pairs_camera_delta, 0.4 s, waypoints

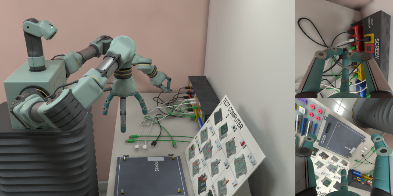R -79 65 1082, 0 91 41, -2 -41 91, 142, tips 0 -82 147, 71 41 147, -71 41 147. L 119 -52 1813, 58 54 61, 64 -76 7, 7, tips 0 5 140, 14 -3 144, -14 -3 144. Base. Camera 805, 0 -91 -41

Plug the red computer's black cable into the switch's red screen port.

R: position x=+0 y=+0 z=+0 | L: position x=+60 y=-3 z=-7 rotation rx=+2.9 ry=+26.5 rz=+2.5 grip=-4 thumb thumb_x=+0 thumb_y=-5 thumb_z=-3 index index_x=-28 index_y=+6 index_z=-17 middle middle_x=+28 middle_y=+6 middle_z=-17 | base forward=+0 left=+0 turn_left=-0.1
